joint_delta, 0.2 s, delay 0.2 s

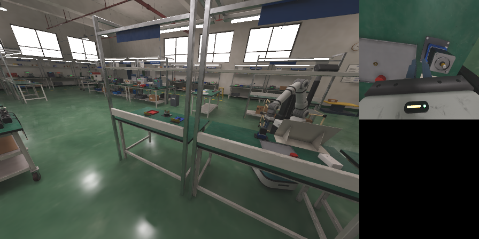R joints 65 29 104 -1 44 32, 286 -484 971, 1 -5 -100, -99 11 -2, 14. Torso joints 517. Base. Camera 1557 -1317 1492, -93 -8 -37, -10 99 3

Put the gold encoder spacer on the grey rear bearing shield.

R415523483485448436500 B500500500
